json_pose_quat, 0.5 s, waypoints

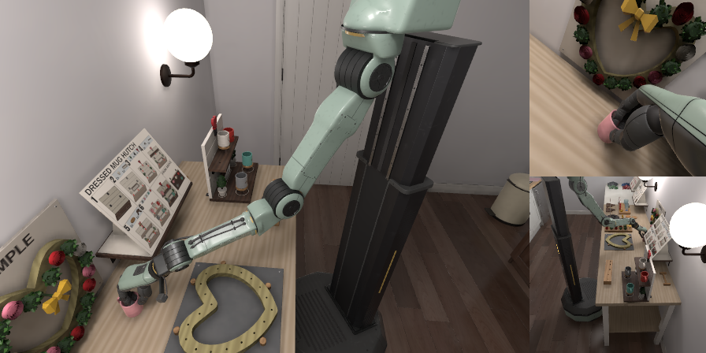R 786 -12 58, 16 -7 -98, 90 -41 18, 3, tips 19 46 148, 30 68 150, 8 68 150, -13 49 77. Base. Camera 586 603 896, -29 -76 -58, -93 36 -1
{"arm": {"position": [0.786, -0.012, 0.058], "rotation": [0.075, 0.838, 0.539, 0.049], "gripper": 0.003, "thumb": [0.019, 0.046, 0.148], "index": [0.030, 0.068, 0.150], "middle": [0.008, 0.068, 0.150], "ring": [-0.013, 0.049, 0.077]}, "base": [0.000, 0.000, 0.000]}

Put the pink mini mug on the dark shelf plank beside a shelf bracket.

{"arm": {"position": [0.784, -0.012, 0.075], "gripper": 0.000, "thumb": [0.022, 0.068, 0.140], "index": [0.029, 0.059, 0.146], "middle": [0.007, 0.057, 0.145], "ring": [-0.013, 0.050, 0.070]}, "base": [0.000, 0.000, -0.001]}
